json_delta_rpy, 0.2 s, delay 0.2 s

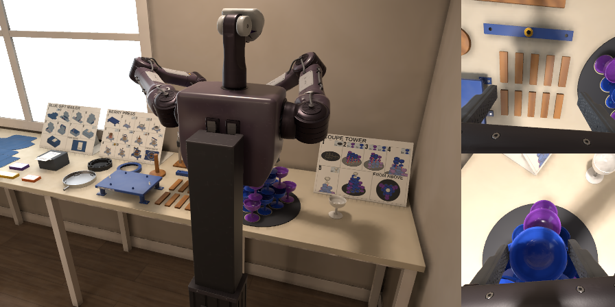R 491 -29 244, 26 -31 -91, -76 -65 0, 80. L 531 355 265, 0 0 -100, 0 -100 0, 110. Base. Camera -888 -314 877, 86 30 -41, 33 -94 -1

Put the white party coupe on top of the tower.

{"right": {"position": {"x": 0.1, "y": -0.3, "z": 12.9}}}
